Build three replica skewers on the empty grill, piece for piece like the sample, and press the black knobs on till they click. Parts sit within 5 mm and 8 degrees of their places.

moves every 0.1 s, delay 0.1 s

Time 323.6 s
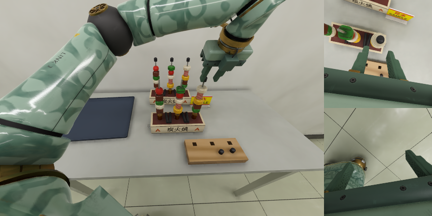C542 R626673231500600500586500450110e614580170 L542547337499591541600500503038e472510323 E530542

L516536468
L518542470e523520497
L519546473
L520548474
L520548477
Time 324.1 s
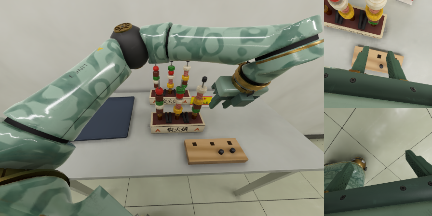C542 R626673231500600500586500450110e614580170 L550566320499591541600500503038e482519321 E530542

L520548477e526526489
L519547476e526524486
L518544475e525521484
L514534480e520516486
L510522487
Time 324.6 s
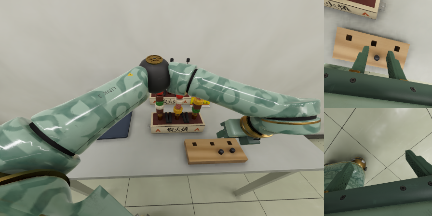C542 R626674231500600500586500450110e614580171 L561591308498591540600500503038e496533315 E530542

L505511494
hold
hold
hold
L499499499501500500500
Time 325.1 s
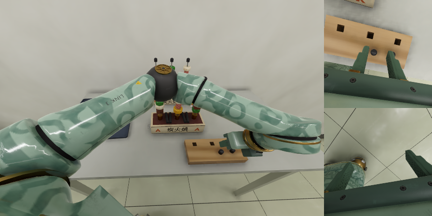C542 R626674231500600500586500450110e614580170 L564598304499592540600500503038e499537313 E530542

L499500499
L497504500
L496510501
L495518501
L496524501
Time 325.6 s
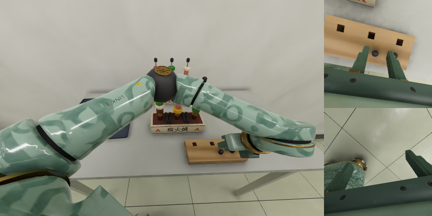C542 R626674231500600500586500450110e614580170 L563601304499591541600500503038e499538313 E530542

L498522501
L499516500
hold
hold
hold
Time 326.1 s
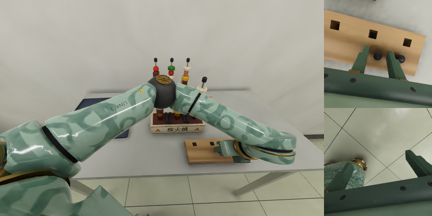C542 R626674231500600500586500450110e614580170 L562609304499591541600500503038e499544313 E530542

L499500500
L499500500500500500462
hold
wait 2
L500498500
L500491500
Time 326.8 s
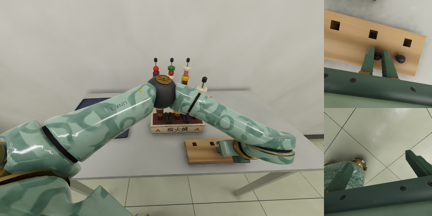C542 R626674231500600500586500450110e614580170 L562609305499591541600500503016e499544314 E530542

L499481500
L495468503
L490459508
L483456515
L477457520
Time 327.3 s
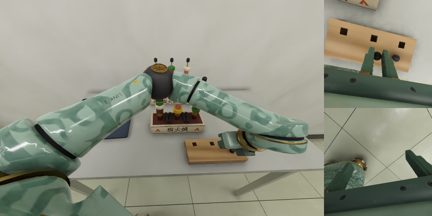C542 R626674231500600500586500450110e613580170 L560597306499591541600500503016e496535316 E530542

L472459524
L470461525
L468462527
L468463527
L468464527499500500500
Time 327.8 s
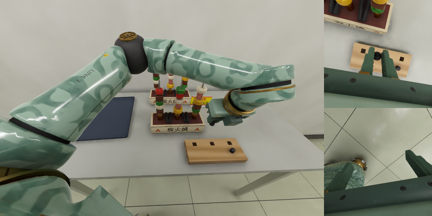C542 R626674231500600500586500450110e614580170 L546576319499591541600500503016e479521324 E530542

L469464527
L469463527
L470462527
L470463526
L472464525
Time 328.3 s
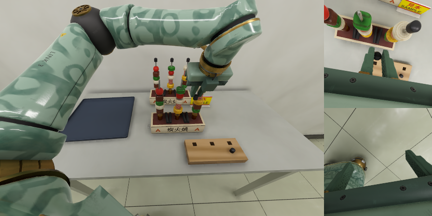C542 R626674231500600500586500450110e614580170 L530556333499591540600500503016e459510326 E530542

L478473519
L485482513
L492491507
hold
hold
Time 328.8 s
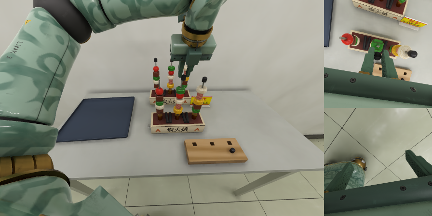C542 R626674231500600500586500450110e614580170 L520544342499591540600500503016e448504325 E530542

hold
L500500504
L500500510
L500501512
L500502510
L500502505
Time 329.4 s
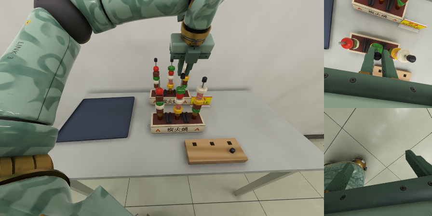C542 R626674231500600500586500450110e614580170 L520544346499591540600500503017e449505325 E530542

L500503502
L499505500
L499506499
L500506499
L500505499
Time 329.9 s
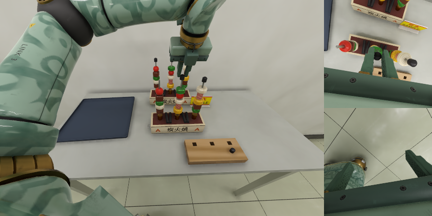C542 R626674231500600500586500450110e614580170 L520546347499591541600500503016e448506326 E530542

hold
L499500500
hold
hold
L500504500
L500508500
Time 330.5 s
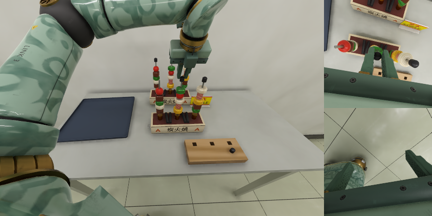C542 R626674231500600500586500450110e614580170 L520548347499591541600500503016e448507326 E530542

L499510501
L499514502
L499514502
L499514502
hold
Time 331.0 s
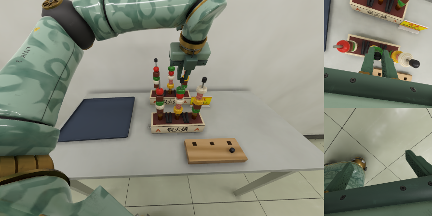C542 R626674231500600501586500450110e614580171 L520549348500591542600499503016e448508328 E530542

hold
L499506501
L499498500
L500495501
L500494500
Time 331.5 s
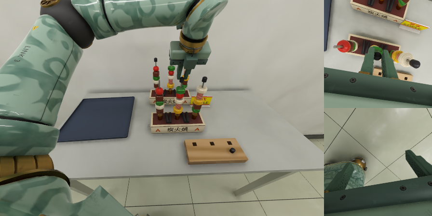C542 R626674231500600500586500450110e613580170 L520548347499591541600500503016e448507326 E530542

hold
L500497499
hold
hold
L499501499
L499504499
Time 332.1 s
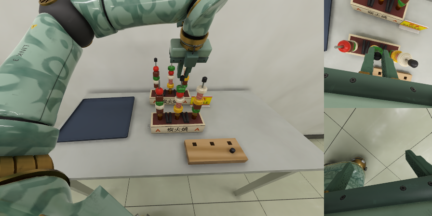C542 R626673231500600500586500450110e614580170 L520547347499591541600500503016e448506326 E530542

L499504499
L500502500
L500501500
L500500499
hold
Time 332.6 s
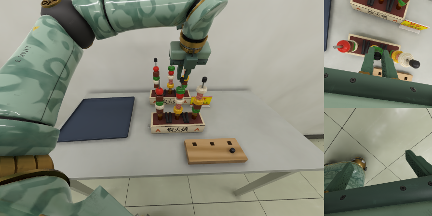C542 R626674231500600500586500450110e614580170 L520549347499591541600500503016e448507327 E530542

hold
L499500500500500500521
hold
hold
hold
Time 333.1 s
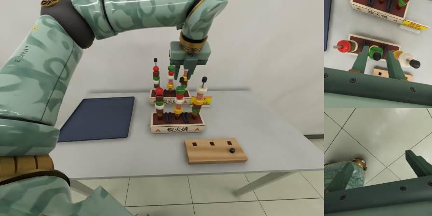C542 R626674231500600500586500450110e614580170 L520549347499591541600500503037e448507326 E530542

L500499498
L500497492
L500494483
L501493472
L503495465500501500500
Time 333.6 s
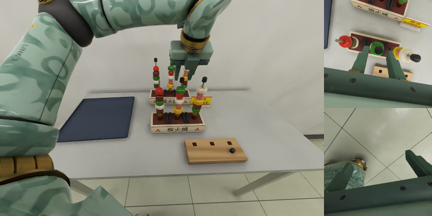C542 R626674231500600500586500450110e614580170 L520547343499591541600500503037e448506326 E530542

L509504466500503500500
L517513470500506500500e519509503
L526524475499509500500e526516505
L533531477499511500500
L537533480500513500500
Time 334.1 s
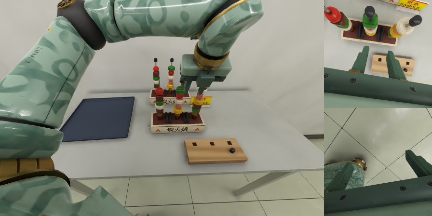C542 R626674231500600500586500450110e614580170 L529554327503591541600500493037e456508326 E530542

L538534481500514500500
L539536483500516500500
L539535484500516499500
L538535485500516499500
L538536485500516499500
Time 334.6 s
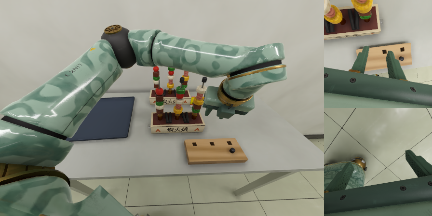C542 R626674231500600500586500450110e614580170 L549572317513591538594501467037e474519326 E530542

L539537485500516499500
L539535485500515499500
L538534486500513499500
L536533486500511499500
L528526489500509500500
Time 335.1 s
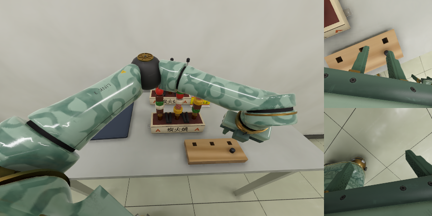C542 R626674231500600500586500450110e614580171 L569591309523592533583500444037e489532320 E530542

L519517493500506500500
L509507497
L503502499
hold
hold
L499504500
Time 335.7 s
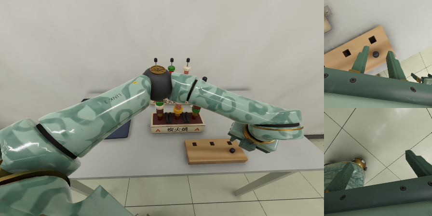C542 R626674231500600500586500450110e614580171 L576598306525592532578500438037e496539316 E530542

L499510499
L499519499
L499524499
L499522499
L499515499
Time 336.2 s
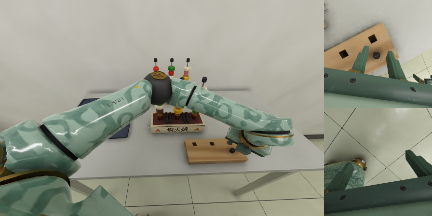C542 R626674231500600500586500450110e614580171 L576605306525592532578500438037e496543316 E530542

L499506500
hold
hold
hold
L500500500501500500462
hold
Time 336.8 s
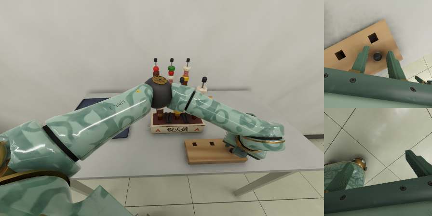C542 R626674231500600500586500450110e614580171 L576609306525592532578500438037e496546316 E530542

hold
hold
L500494499
L500486499
L496476501500499500500
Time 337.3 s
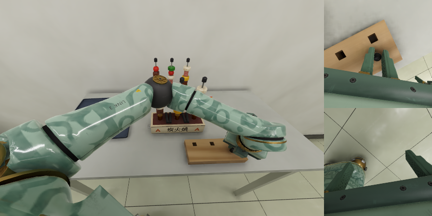C542 R626674231500600500586500450110e614580170 L576608306525591532578501438016e497545315 E530542

L491468504499497500500
L482464508499495500500
L471463514500493500500
L463464517500491500500
L458465519500489500500
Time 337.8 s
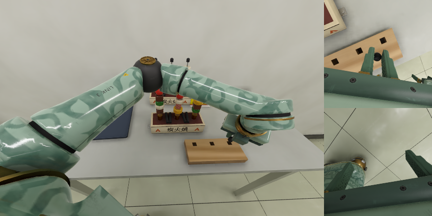C542 R626674231500600500586500450110e613580171 L567591310523591534583500444016e490534320 E530542

L457468519500488501500
L456470519500488501500
L456471520500488501500
L455471520500487501500
L455472520500487501500
